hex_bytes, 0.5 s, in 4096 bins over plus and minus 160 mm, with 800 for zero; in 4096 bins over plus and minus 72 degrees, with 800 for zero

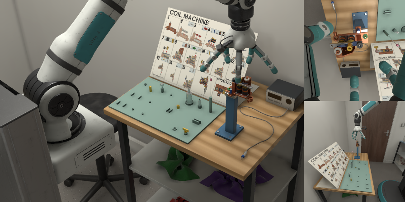R 225 880 1361, 0 100 0, 15 0 99, 103, tips 0 -64 147, 112 -36 130, 33 46 147, -33 46 147, -112 -37 129. Base. Camera 1162, -4 59 81, 100 6 0

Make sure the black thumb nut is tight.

87D84B8E48058016F39838008B280080080080077F743801881744802800800800800800800
